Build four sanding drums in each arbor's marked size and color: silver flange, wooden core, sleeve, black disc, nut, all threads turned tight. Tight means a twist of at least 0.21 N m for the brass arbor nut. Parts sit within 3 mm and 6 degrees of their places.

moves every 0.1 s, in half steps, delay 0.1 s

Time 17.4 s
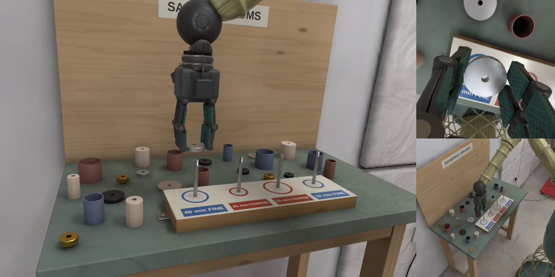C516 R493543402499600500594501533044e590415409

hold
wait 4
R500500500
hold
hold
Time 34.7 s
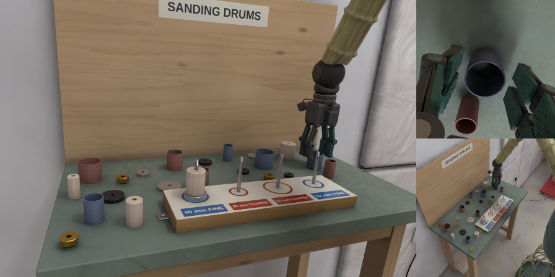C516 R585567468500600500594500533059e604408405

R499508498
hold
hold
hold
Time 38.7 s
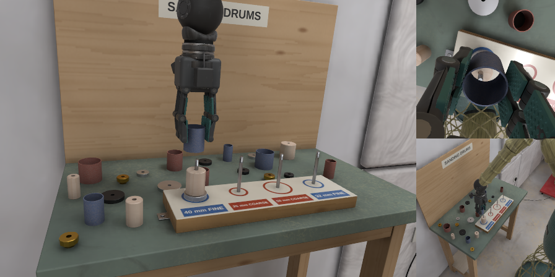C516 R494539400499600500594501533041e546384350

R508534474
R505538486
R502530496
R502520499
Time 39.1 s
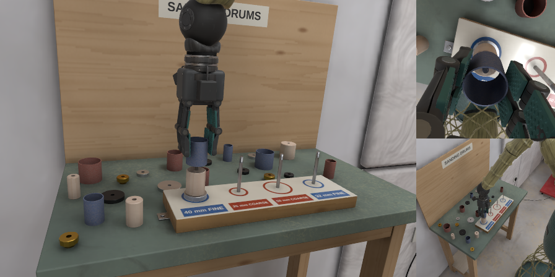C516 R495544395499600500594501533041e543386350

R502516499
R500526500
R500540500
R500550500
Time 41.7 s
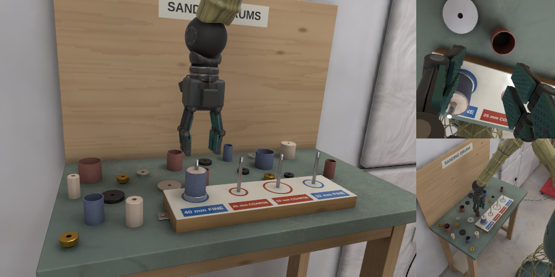C516 R497549416499600500594501533056e544393366

R510510605e511538559
R507512604e511540559
R507514604e511542559
R508512603e512542558
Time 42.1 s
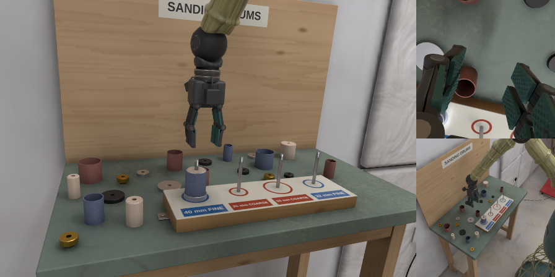C516 R499552441499600499594501533056e548404383

R509512600e511546556
R508516589e508546549
R505522571e504542539
R501522542e499532526
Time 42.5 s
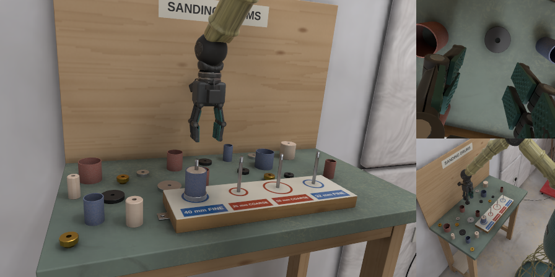C516 R501555462499600499594501533056e550414394

R500520517e496520515
Re496508505
R499502498
hold
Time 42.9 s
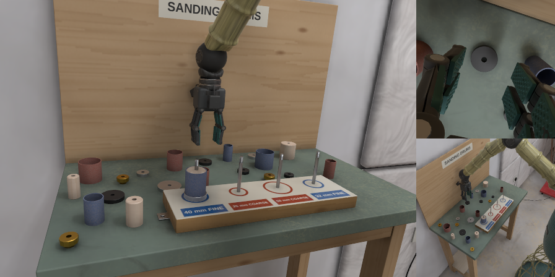C516 R501559466499600500594501533056e550417396

hold
R499518498
R499538498
R498556497
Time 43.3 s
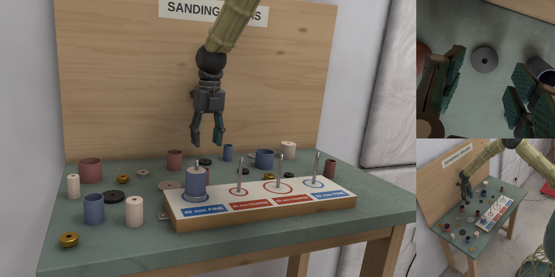C516 R501563466499600500594501533056e548419397

R496564498
R499552498
R499532498
R499512498
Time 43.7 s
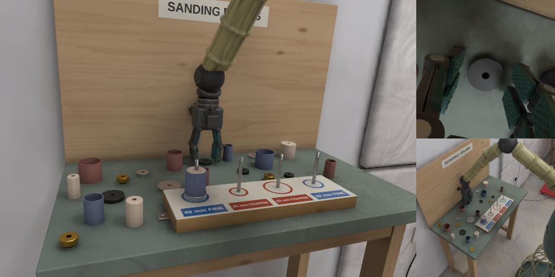C516 R501574466499600500594501533056e546426400

hold
hold
R500498500500500500476
hold
hold
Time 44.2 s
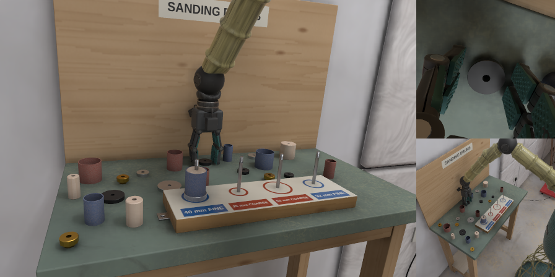C516 R501574466499600500594501533051e546427400

hold
R500498497
R499484496
R499466488
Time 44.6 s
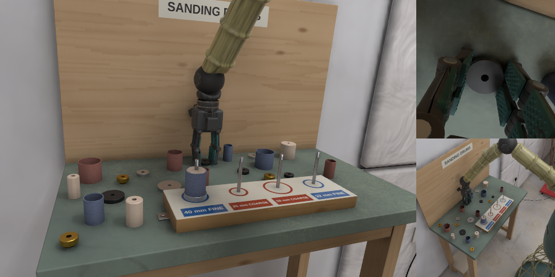C516 R501574466499600500594501533039e546425400

R495452459500500500490
R492446429
R490450408
R488456399
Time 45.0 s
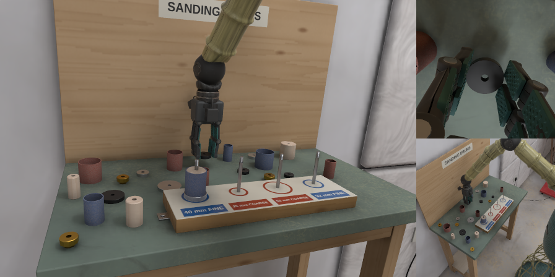C516 R500564455499600501594501533039e546413390

R488460399
R488460399
R489460397
R489460397
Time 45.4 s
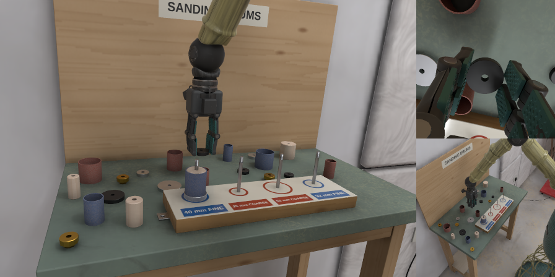C516 R497555433499600501594501533039e544401375

R487460398
R488462402
R491466413
R492472424
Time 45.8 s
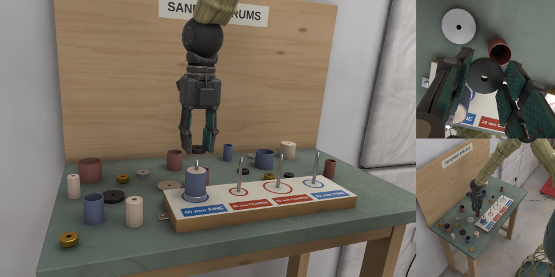C516 R495548414499600501594501533039e543393363

R494480448
R495488469
R498496487
R499498498500500500500
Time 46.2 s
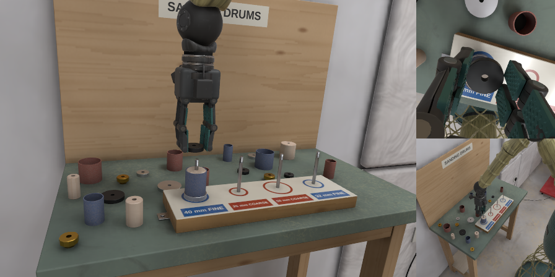C516 R494543401499600500594501533039e543387353

hold
hold
R504502485
R509506471
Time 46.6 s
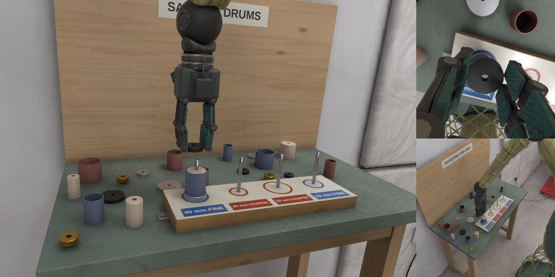C516 R494543401499600500594501533039e543387353

R510510470
R508514477
R505516486
R502516496
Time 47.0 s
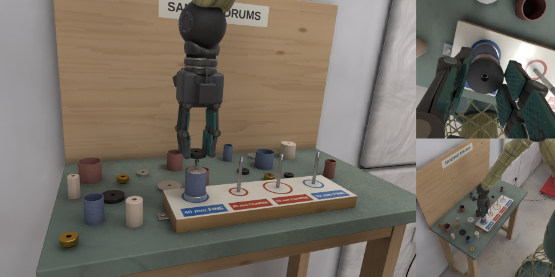C516 R495546395499600501594501533039e542387351

R500520500
R500526500
R500524500
R500518500
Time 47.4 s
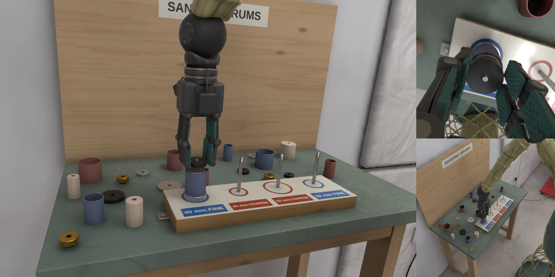C516 R496551395499600500594501533039e540390354

hold
R499502498
hold
hold
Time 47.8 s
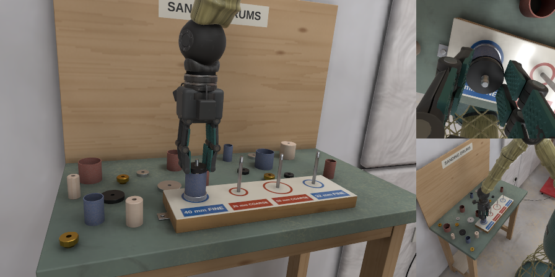C516 R496552395499600500594500533039e539391354

R500502500500500500514
hold
hold
hold
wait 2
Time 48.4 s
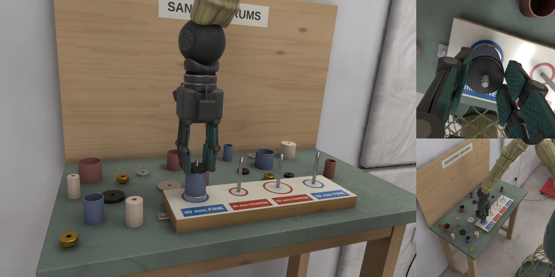C516 R496552395500600500594500533039e539391354

hold
hold
hold
hold
R499484498
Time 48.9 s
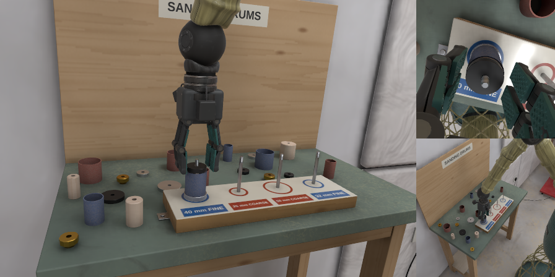C516 R496552395499600500594500533053e539391354

R495466496500500500491
R474452482500496500500
R450450465500492500500
R427474452500486500500
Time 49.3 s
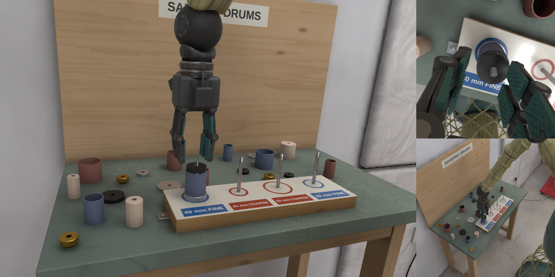C516 R490543392499600500593501536044e541386347

R416506443500482500500
R412524441500478500500
R413526442500478500500
R414524439498478501500e460530500
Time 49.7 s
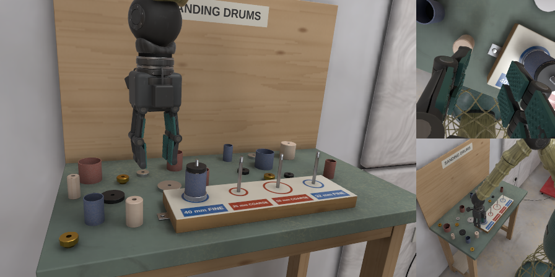C516 R472546379500600501587500549044e530391340

R415524441498478501500e467532516
R414526444500478503500e469534522
R417528444501478502500e463538514
R427528447500480500500e465538516
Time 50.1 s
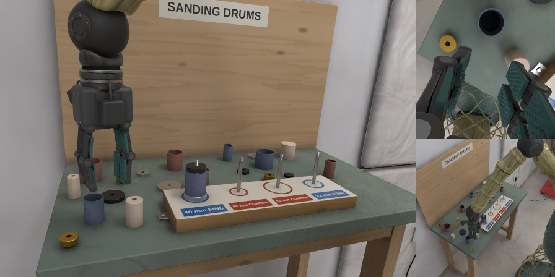C516 R453552366500600501578500563044e522399342

R439528458498484501500e468536514
R463528477500490503500e477528509
R486524491e485520506
R498512497498498501500e494508505
